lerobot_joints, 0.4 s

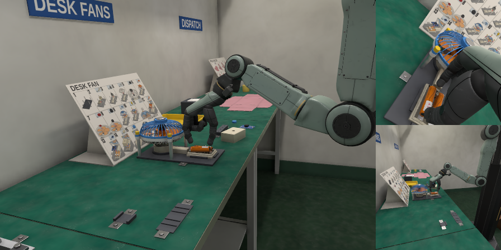R joints 23 -5 122 15 -81 -21, 506 -108 866, 3 1 -100, 100 1 3, 30, tips 19 22 149, 19 90 150, 8 52 89, -13 49 80. Torso joints 664. Base. Camera 180 750 1156, 38 -89 -25, -92 -38 -6
{"j1.pos": 23.5, "j2.pos": -4.9, "j3.pos": 122.1, "j4.pos": 15.0, "j5.pos": -81.4, "j6.pos": -21.1, "grip.pos": 26, "thumb_x.pos": 19.4, "thumb_y.pos": 22.4, "thumb_z.pos": 149.1, "index_x.pos": 19.3, "index_y.pos": 89.7, "index_z.pos": 150.4, "middle_x.pos": 7.9, "middle_y.pos": 52.5, "middle_z.pos": 89.2, "ring_x.pos": -13.4, "ring_y.pos": 48.6, "ring_z.pos": 79.7, "t1.pos": 664.2, "forward.pos": 0.0, "left.pos": 0.0, "turn_left.pos": 0.0}

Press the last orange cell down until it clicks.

{"j1.pos": 23.5, "j2.pos": -4.9, "j3.pos": 122.1, "j4.pos": 15.0, "j5.pos": -81.4, "j6.pos": -21.1, "grip.pos": 17, "thumb_x.pos": 19.3, "thumb_y.pos": 30.3, "thumb_z.pos": 147.6, "index_x.pos": 19.9, "index_y.pos": 80.4, "index_z.pos": 148.9, "middle_x.pos": 7.9, "middle_y.pos": 52.2, "middle_z.pos": 88.8, "ring_x.pos": -13.3, "ring_y.pos": 48.3, "ring_z.pos": 79.3, "t1.pos": 664.1, "forward.pos": 0.0, "left.pos": 0.0, "turn_left.pos": 0.0}
